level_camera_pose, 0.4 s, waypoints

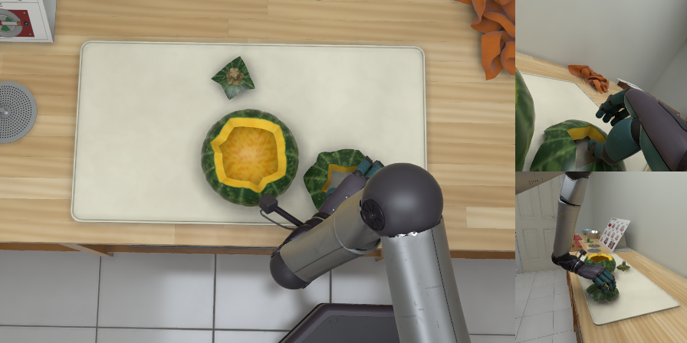R 179 1380 235, 28 83 49, 66 -53 53, 37, tips 15 21 124, 21 72 125, 4 73 125, -13 73 122, -28 75 109. Base. Camera 1425, 0 99 17, 100 0 0
R545845309528583549566447553037t500500500i500500500m500500500r500500500l500500500 B500500500

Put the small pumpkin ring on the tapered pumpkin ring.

R547848310527583549565447554038t500499501i500501500m499501499
